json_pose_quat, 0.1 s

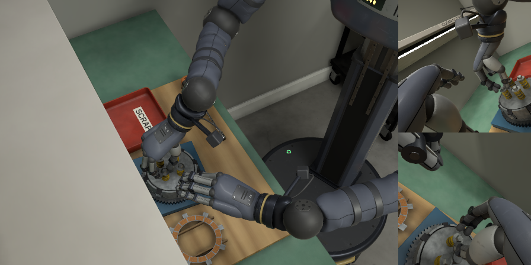R 591 -232 116, 1 1 -100, 93 -38 0, 17, tips 15 31 124, 24 63 125, 6 63 125, -10 40 65, -22 40 58. L 610 -91 185, 15 -60 -78, -19 76 -62, 96, tips 15 12 123, 21 -106 124, 4 -106 125, -13 -107 122, -28 -104 102. Base. Camera 999 203 1117, -44 -36 -82, -63 78 0
{"right": {"position": [0.591, -0.232, 0.116], "rotation": [0.004, -0.830, -0.557, -0.007], "gripper": 0.017, "thumb": [0.015, 0.031, 0.124], "index": [0.024, 0.063, 0.125], "middle": [0.006, 0.063, 0.125], "ring": [-0.010, 0.040, 0.065], "little": [-0.022, 0.040, 0.058]}, "left": {"position": [0.610, -0.091, 0.185], "rotation": [0.038, -0.116, 0.937, -0.326], "gripper": 0.096, "thumb": [0.015, 0.012, 0.123], "index": [0.021, -0.106, 0.124], "middle": [0.004, -0.106, 0.125], "ring": [-0.013, -0.107, 0.122], "little": [-0.028, -0.104, 0.102]}, "base": [0.000, 0.000, 0.000]}

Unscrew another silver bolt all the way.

{"right": {"position": [0.591, -0.231, 0.114], "rotation": [0.002, -0.945, -0.327, 0.001], "gripper": 0.011, "thumb": [0.015, 0.036, 0.124], "index": [0.024, 0.058, 0.125], "middle": [0.007, 0.058, 0.125], "ring": [-0.010, 0.040, 0.066], "little": [-0.021, 0.039, 0.060]}, "left": {"position": [0.610, -0.091, 0.184]}}
